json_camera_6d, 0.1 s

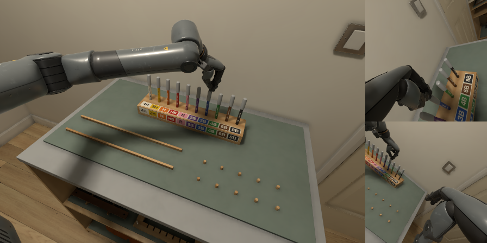R 334 64 286, -5 72 69, 33 -64 69, 96, tips 17 -13 122, 29 106 123, 6 107 125, -18 107 121. L 101 -123 680, -1 67 74, -84 40 -38, 0, tips 15 -49 119, 24 -54 126, 6 -53 125, -14 -44 55. Base. Camera 562, 4 -73 -69
{"right": {"position": [0.334, 0.064, 0.286], "rotation": [-0.944, -0.259, 0.206, 0.327, -0.645, 0.691], "gripper": 0.096, "thumb": [0.017, -0.013, 0.122], "index": [0.029, 0.106, 0.123], "middle": [0.006, 0.107, 0.125], "ring": [-0.018, 0.107, 0.121]}, "left": {"position": [0.101, -0.123, 0.680], "rotation": [0.546, 0.624, -0.559, -0.837, 0.395, -0.378], "gripper": 0.000, "thumb": [0.015, -0.049, 0.119], "index": [0.024, -0.054, 0.126], "middle": [0.006, -0.053, 0.125], "ring": [-0.014, -0.044, 0.055]}, "base": [0.000, 0.000, 0.000]}

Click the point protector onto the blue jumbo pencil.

{"right": {"position": [0.336, 0.063, 0.291], "rotation": [-0.944, -0.259, 0.205, 0.327, -0.641, 0.694], "gripper": 0.096, "thumb": [0.017, -0.013, 0.122], "index": [0.029, 0.106, 0.124], "middle": [0.006, 0.107, 0.125], "ring": [-0.018, 0.107, 0.121]}, "left": {"position": [0.097, -0.108, 0.697], "rotation": [0.547, 0.623, -0.560, -0.837, 0.377, -0.397], "gripper": 0.000, "thumb": [0.020, -0.072, 0.106], "index": [0.022, -0.034, 0.116], "middle": [0.006, -0.036, 0.115], "ring": [-0.014, -0.044, 0.055]}, "base": [0.000, 0.000, 0.000]}
